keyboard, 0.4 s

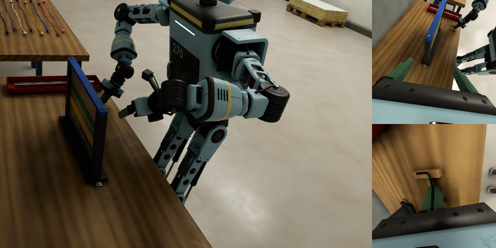R -251 928 1701, -44 86 -24, 76 51 40, 4. L -37 566 1022, -43 66 61, 82 1 57, 100. Base. Camera 946, 10 49 87, 98 -20 0

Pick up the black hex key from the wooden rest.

R> a5 r21 w3 e1 x4
